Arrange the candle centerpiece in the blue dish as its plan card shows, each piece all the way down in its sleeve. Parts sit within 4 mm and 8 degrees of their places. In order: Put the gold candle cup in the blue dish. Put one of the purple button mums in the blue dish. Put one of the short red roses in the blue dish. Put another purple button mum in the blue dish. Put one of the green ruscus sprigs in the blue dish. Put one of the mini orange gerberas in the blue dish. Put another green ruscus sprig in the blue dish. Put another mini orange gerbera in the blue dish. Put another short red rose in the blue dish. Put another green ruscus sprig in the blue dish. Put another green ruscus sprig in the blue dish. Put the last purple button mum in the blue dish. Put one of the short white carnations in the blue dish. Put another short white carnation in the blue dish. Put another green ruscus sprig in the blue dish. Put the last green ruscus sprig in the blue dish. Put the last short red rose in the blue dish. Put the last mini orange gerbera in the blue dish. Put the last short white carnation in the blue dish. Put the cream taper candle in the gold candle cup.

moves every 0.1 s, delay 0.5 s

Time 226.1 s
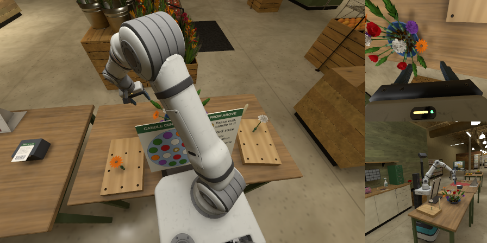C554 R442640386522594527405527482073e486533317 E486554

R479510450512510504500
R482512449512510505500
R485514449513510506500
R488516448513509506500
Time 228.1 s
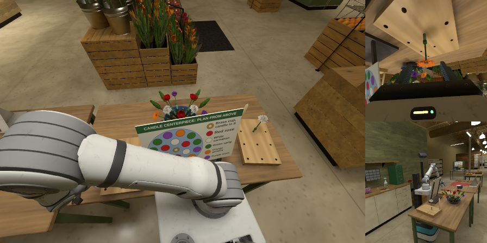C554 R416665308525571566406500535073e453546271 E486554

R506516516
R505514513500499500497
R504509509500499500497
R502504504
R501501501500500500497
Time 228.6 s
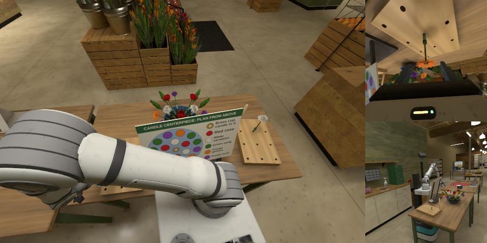C554 R416667310525571566406500535073e452547272 E486554

hold
R500500500500500500497
hold
R500500500500500500497
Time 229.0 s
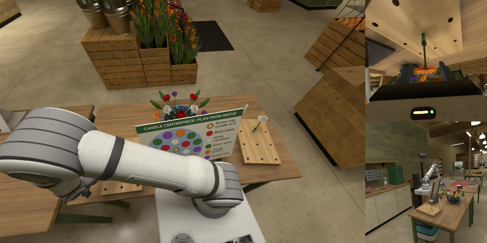C554 R418672315524571566406500535067e450550275 E486554

R500498500
R500491500500500500497
R500481501500500500497
R500469501500500500497
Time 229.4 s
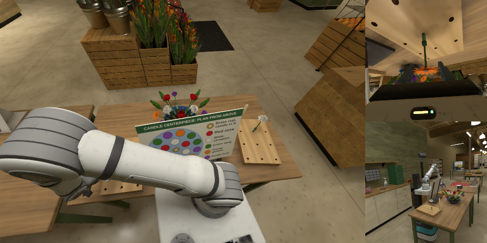C554 R419673315525571566406500535062e450550275 E486554

R502461504500500500497
R506460514500500500497
R511464527499500500497
R516470540498500500497
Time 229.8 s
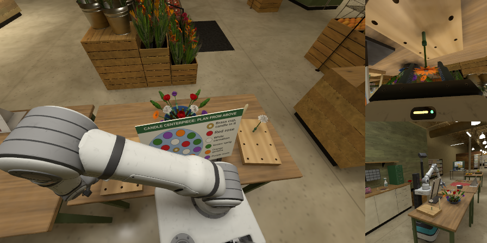C554 R419671315525571566406500535060e451549275 E486554

R519473546497500501497
R522477549496499501497
R522479549495498501497
R522482549494498502497
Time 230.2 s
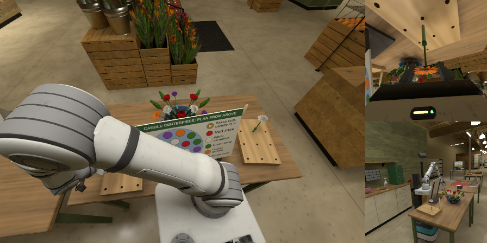C554 R420656319524571566406500535058e459540277 E486554

R523483549493498502497
R524484549493498502500
R524484549493498502497
R525484548493498503500
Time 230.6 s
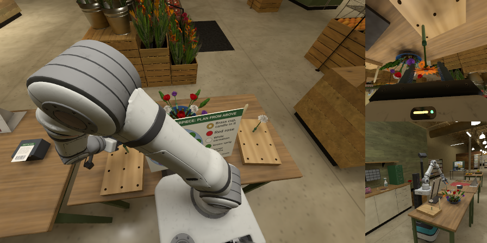C554 R428646337523575562406500534058e471531286 E486554

R526484548493497503500
R527485548493497503497
R527485548493497502500
R528486547492497502500
